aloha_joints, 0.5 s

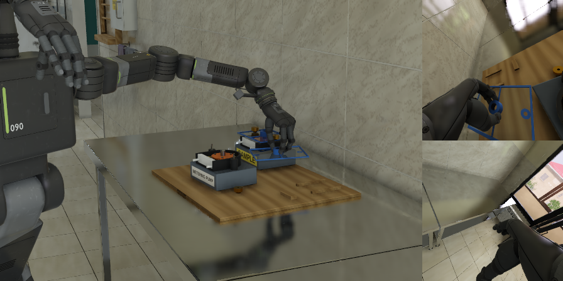R joints 113 42 -66 97 -99 105 -129, 462 -198 451, 0 0 -100, 100 0 0, 96, tips 15 -12 123, 21 106 124, 4 106 125, -13 107 122, -28 104 102. L joints 77 98 -93 60 132 -55 -61, 302 727 104, 0 1 -100, -99 13 0, 24, tips 15 -26 124, 24 -65 126, 6 -65 125, -9 -40 59, -21 -40 54. Torso joints 360. Camera 1436 -937 616, -63 74 -23, 77 64 -2
[1.351, 1.714, -1.628, 1.047, 2.304, -0.951, -1.064, 0.24, 0.015, -0.026, 0.124, 0.024, -0.065, 0.126, 0.006, -0.065, 0.125, -0.009, -0.040, 0.059, -0.021, -0.040, 0.054, 1.966, 0.740, -1.147, 1.690, -1.733, 1.835, -2.252, 1.00, 0.015, -0.012, 0.123, 0.021, 0.106, 0.124, 0.004, 0.106, 0.125, -0.013, 0.107, 0.122, -0.028, 0.104, 0.102, 0.360]

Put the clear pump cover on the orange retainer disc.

[1.482, 1.813, -1.551, 1.182, 2.257, -1.444, -1.506, 0.09, 0.017, -0.044, 0.119, 0.022, -0.054, 0.123, 0.006, -0.058, 0.122, -0.010, -0.041, 0.057, -0.021, -0.041, 0.052, 1.964, 0.740, -1.147, 1.691, -1.733, 1.834, -2.251, 1.00, 0.015, -0.012, 0.123, 0.021, 0.106, 0.124, 0.004, 0.106, 0.125, -0.013, 0.107, 0.122, -0.028, 0.104, 0.102, 0.360]
